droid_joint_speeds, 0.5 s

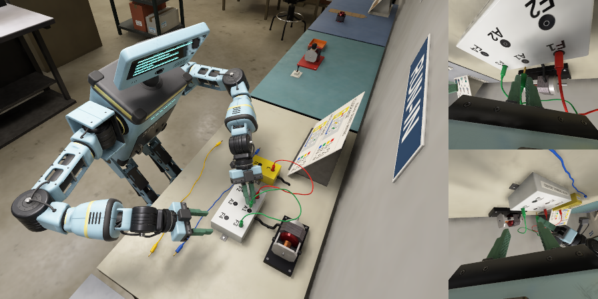R joints 119 78 -92 109 114 -31 -28, 573 -312 133, 62 62 -49, -70 71 1, 56. L joints 133 -1 -112 68 88 -34 33, 656 -143 103, 50 -50 -70, 71 70 0, 11. Torso joints 374. Base. Camera 819 -666 929, -32 61 -72, 87 49 2

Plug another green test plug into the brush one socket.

[0.00, 0.00, 0.00, 0.00, 0.00, 0.00, 0.00, 0.49, 0.00, 0.00, -0.01, 0.00, -0.01, 0.00, 0.02, 1.00, 0.000, 0.000, 0.000, 0.000]
